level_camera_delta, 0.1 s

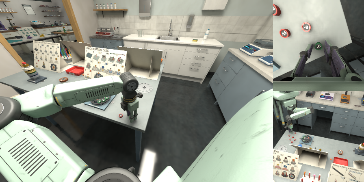R -34 466 321, 0 100 0, 65 0 -76, 38. Base. Head -34 40. Camera 492, 0 64 76, 100 0 0

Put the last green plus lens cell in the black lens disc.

R500503500500500500500 B500500500
